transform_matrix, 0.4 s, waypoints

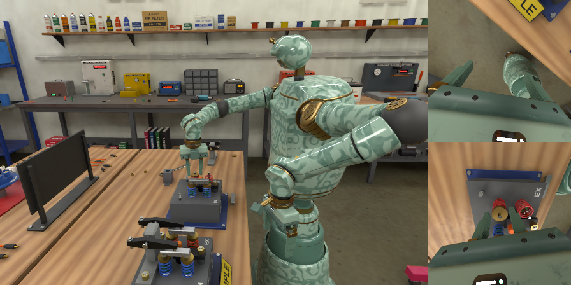R 483 42 159, -1 2 -100, -99 -16 1, 40. L 223 431 136, 0 0 -100, 30 -95 1, 110. Base. Camera 408 1039 661, -1 -94 -35, -100 2 -1
right matrix: 0.161 -0.987 -0.009 0.483 -0.987 -0.161 0.018 0.042 -0.019 0.006 -1.000 0.159; gripper: 0.040
left matrix: 0.955 0.297 0.002 0.223 0.297 -0.955 -0.005 0.431 0.001 0.005 -1.000 0.136; gripper: 0.110
base: 0.000 0.000 0.000

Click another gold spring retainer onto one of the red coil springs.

right matrix: 0.161 -0.987 -0.006 0.483 -0.987 -0.161 0.015 0.043 -0.016 0.003 -1.000 0.168
